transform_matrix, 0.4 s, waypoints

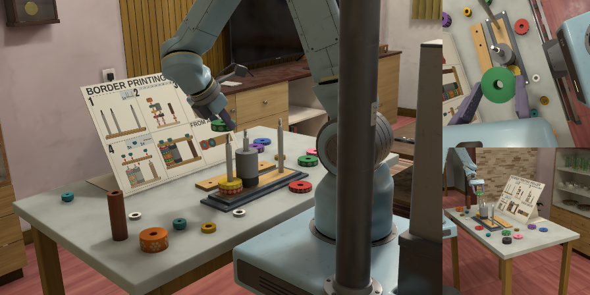R 374 24 201, -9 -57 -82, -99 14 1, 56. Base. Camera -436 779 489, 71 -64 -30, -68 -73 -5
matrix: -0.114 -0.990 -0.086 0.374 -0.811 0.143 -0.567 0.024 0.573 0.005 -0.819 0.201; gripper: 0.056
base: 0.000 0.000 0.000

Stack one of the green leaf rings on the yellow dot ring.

matrix: -0.114 -0.990 -0.084 0.374 -0.811 0.142 -0.568 0.012 0.574 0.004 -0.819 0.119; gripper: 0.051
